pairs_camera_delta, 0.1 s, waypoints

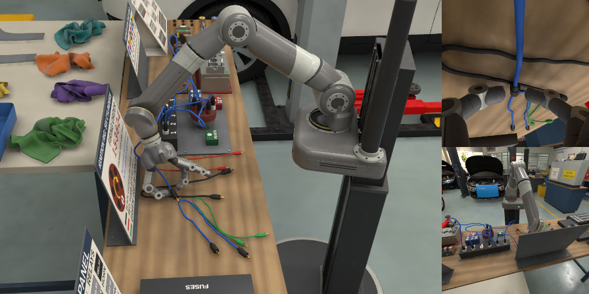R -155 145 1730, 33 89 32, 86 -43 29, 28, tips 0 -27 158, 30 125 157, 0 24 160, -30 125 157. Base. Camera 1171, 3 -80 -60

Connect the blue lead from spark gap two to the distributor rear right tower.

position x=+0 y=+4 z=+4 rotation rx=+0.1 ry=+0.0 rz=+0.2 grip=-1 thumb thumb_x=+0 thumb_y=+0 thumb_z=-1 index index_x=+0 index_y=+0 index_z=+0 middle middle_x=+0 middle_y=+0 middle_z=+0 ring ring_x=+0 ring_y=+1 ring_z=-1 | base forward=+0 left=+0 turn_left=+0.0
